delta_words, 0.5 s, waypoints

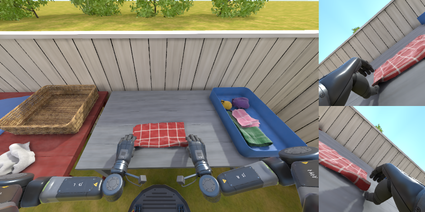R 160 569 262, -3 76 64, -4 -65 76, 43, tips 15 18 124, 21 76 125, 4 75 125, -12 76 121, -28 78 109. L -141 567 264, 3 77 64, -5 64 -77, 42, tips 15 -18 124, 21 -76 125, 4 -76 125, -12 -75 121, -28 -78 109. Base. Head 0 43. Camera 1383, 0 71 70, 100 0 0

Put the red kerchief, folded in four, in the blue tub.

R up 7 near 10 open 1t500500500i500499500m500500500r500500501l500500500 L left 1 up 6 near 10 close 1t500500500i500500500r500500500l500500500 B500500500
